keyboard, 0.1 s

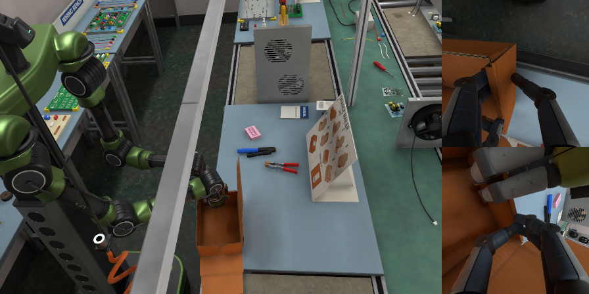R -127 1254 1030, 13 69 71, 11 -72 68, 0, tips 0 4 140, 12 6 147, -12 8 146. L -190 1301 1055, 13 96 -24, 6 24 97, 8, tips 0 1 145, 12 -25 146, -12 -23 146. Base. Camera 1342, -8 69 72, 99 11 0

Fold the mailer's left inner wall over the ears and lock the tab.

R> thumb 0 -4 2 index 0 3 2 middle 0 3 2 L> x8
